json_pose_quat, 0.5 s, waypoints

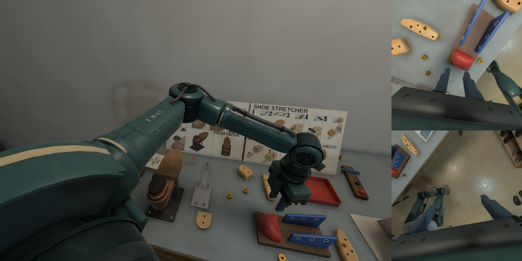R 268 -398 400, 0 0 -100, 0 -100 0, 110. L 454 60 148, 0 1 -100, -70 -71 0, 32. Base. Head 43 34. Camera 94 60 587, 60 56 -56, 68 -73 0
{"right": {"position": [0.268, -0.398, 0.400], "rotation": [0.001, 1.000, 0.000, 0.000], "gripper": 0.110}, "left": {"position": [0.454, 0.060, 0.148], "rotation": [0.003, -0.925, 0.381, 0.001], "gripper": 0.032}, "base": [0.000, 0.000, 0.000], "head": [0.749, 0.600]}

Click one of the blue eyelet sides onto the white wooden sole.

{"right": {"rotation": [0.000, 1.000, 0.000, 0.000]}, "left": {"position": [0.478, -0.057, 0.136], "rotation": [0.004, -0.878, 0.478, -0.003], "gripper": 0.027}}
